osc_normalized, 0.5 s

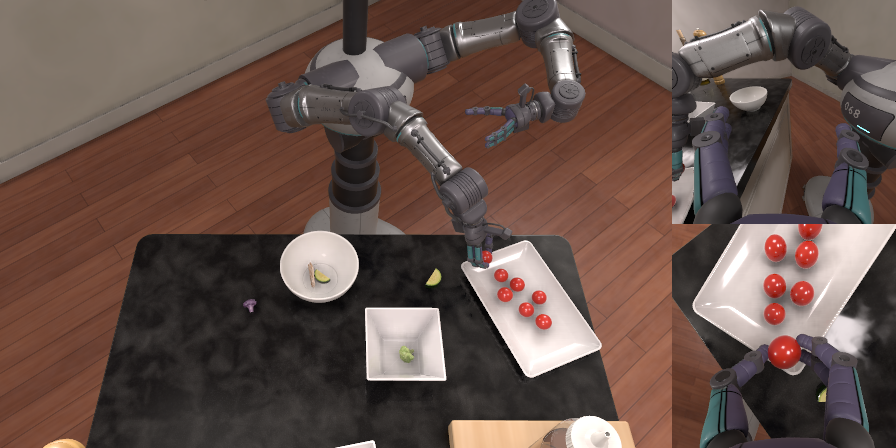R 500 -23 964, 39 21 -90, 47 -88 0, 20, tips 0 -16 96, 8 15 97, -8 15 97. L 310 82 1092, -28 -95 -14, -94 30 -16, 83, tips 0 50 96, 8 -49 97, -8 -49 97. Camera 819 -529 1859, -49 28 -83, 50 86 -1

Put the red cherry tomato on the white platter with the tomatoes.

[0.060, 0.047, -0.233, -0.027, 0.047, -0.003, 0.88, 0.000, 0.000, 0.000, 0.000, 0.000, 0.000, 0.000, 0.000, 0.000, 0.000, 0.000, 0.000, 0.000, 0.000, 0.000, -1.00, 0.000, 0.000, 0.000, 0.000, 0.000, 0.000, 0.000, 0.000, 0.000]
